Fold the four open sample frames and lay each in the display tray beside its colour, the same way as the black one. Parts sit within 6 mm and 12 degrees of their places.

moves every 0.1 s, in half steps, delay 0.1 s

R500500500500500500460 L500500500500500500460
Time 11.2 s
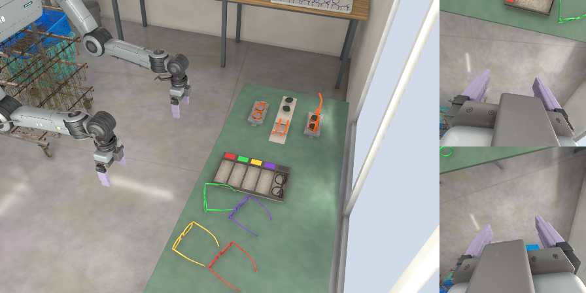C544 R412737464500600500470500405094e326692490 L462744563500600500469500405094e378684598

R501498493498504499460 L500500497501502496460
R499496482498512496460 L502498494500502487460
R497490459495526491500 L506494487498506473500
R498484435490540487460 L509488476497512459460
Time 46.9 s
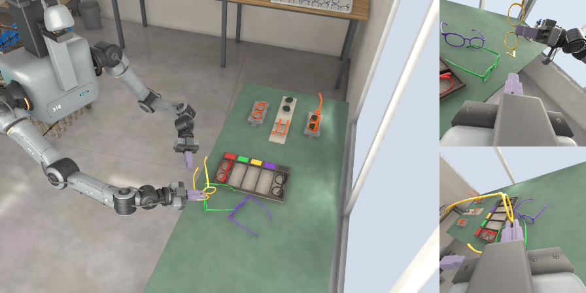C544 R487776470591530528518532407004e355757481 L470784513513531406408469477000e415787631

B500500479
hold
hold
hold
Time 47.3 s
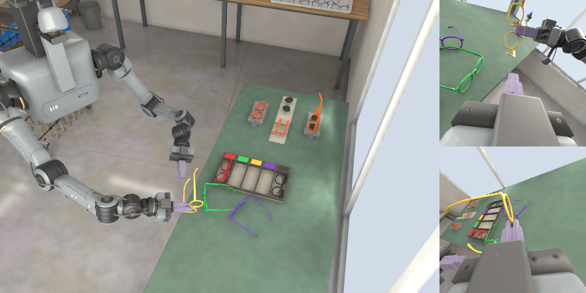C544 R478776458593530521511532406004e348757480 L465784502505531405406469485000e419787625

hold
hold
L500504480500498500500
L503508457
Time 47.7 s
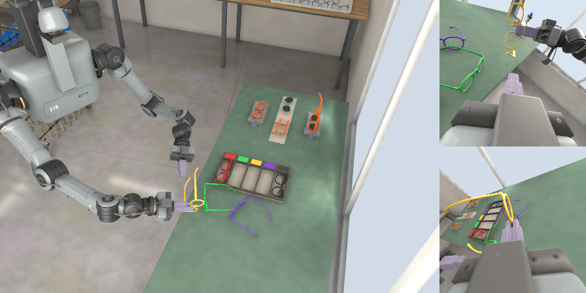C544 R478776459593530521511532406004e348757480 L465784503506531405406469484000e419786625

L506514431
L510516413
L515506413
L520490419
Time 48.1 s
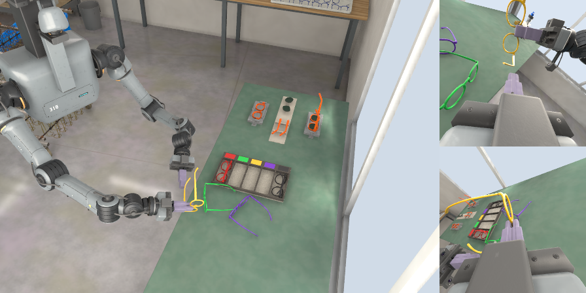C544 R478776459593530521511532406004e348757480 L466787489506531405406469484000e420786614

L524476425
L525468430
L521470445
L515476461
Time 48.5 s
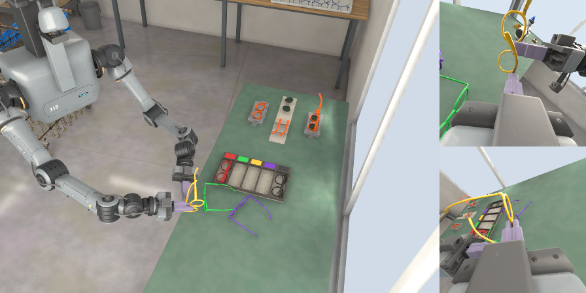C544 R478776459593530521511532406004e348757480 L471783472506531405406469484000e426781598

L508484481
L502488497
L494484521
L486472540
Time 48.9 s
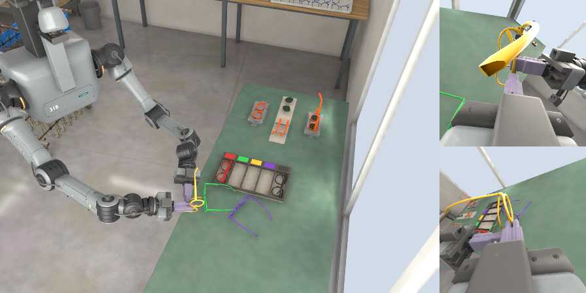C544 R478776459593530521511532406004e348757480 L473779466506531405406469484000e429777593

L482456545
L486434534
L501416508
L521404486500500500500
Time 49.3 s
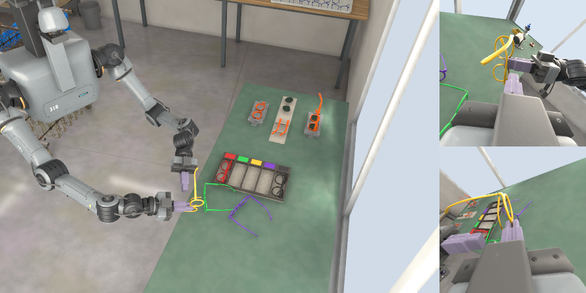C544 R478776459593530521511532406004e348757480 L470769475507531405406469483000e429779598

L533400475
L537408473
L540440481
L541478489
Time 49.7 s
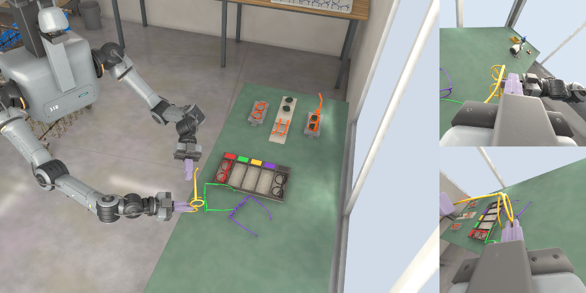C544 R479776459593530521511532406004e348757480 L476748470507531405406469483000e439768589

L525518497
L506546499
L488570496
L477582490
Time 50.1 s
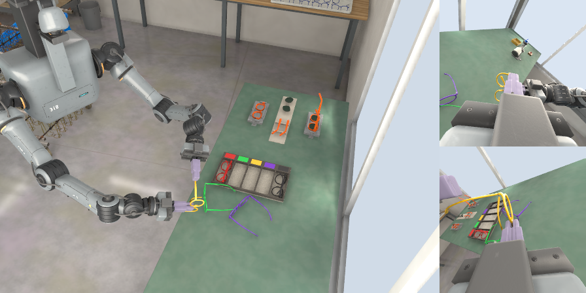C544 R479776459593530521511532406004e348757480 L482750469507531405406469483000e440765588

L474586485
L476582481
L483560486
L491534493500500500522
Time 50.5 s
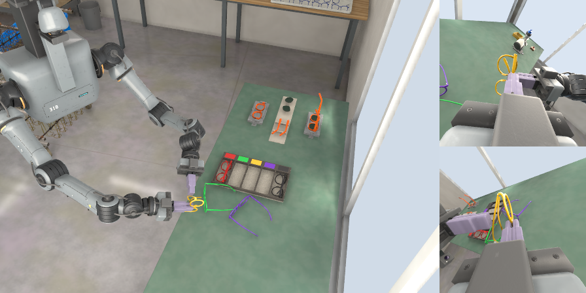C544 R478776459593530521511532406004e348757480 L477768466507531405406469483000e434773590

L497514498
L500504500
hold
hold
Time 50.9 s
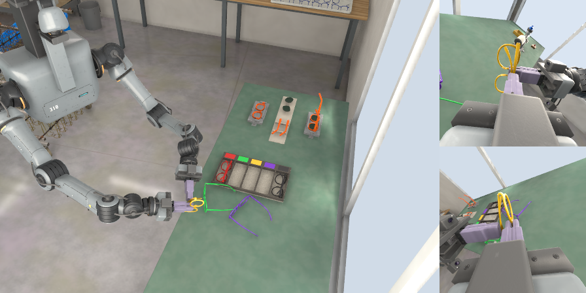C544 R478776459593530521511532406004e348757480 L476773465507531405406469483000e432774591

hold
hold
hold
hold
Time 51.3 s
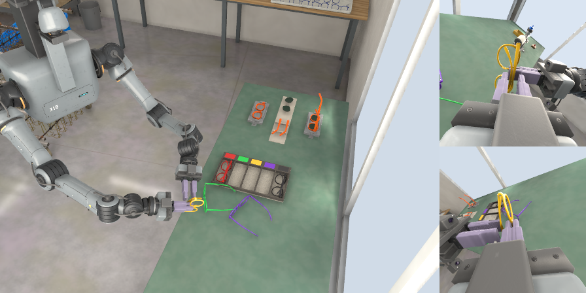C544 R478776459593530521511532406004e348757480 L476773465507531405406469483022e432774591

R500500500 L501502493497504508500
L501504486496506515485
L501502488496506512500
L501500493498504506500
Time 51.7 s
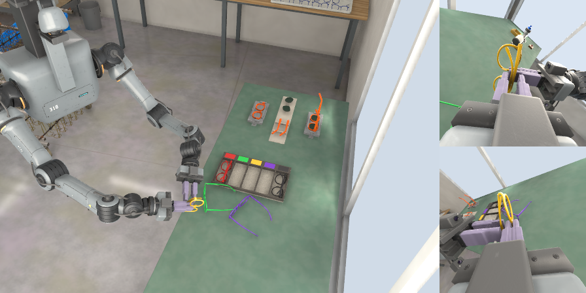C544 R478776459593530521511532406004e348757480 L476773463502529404408463487022e432773589

hold
L498500499499500502500
hold
L498498499500500500497
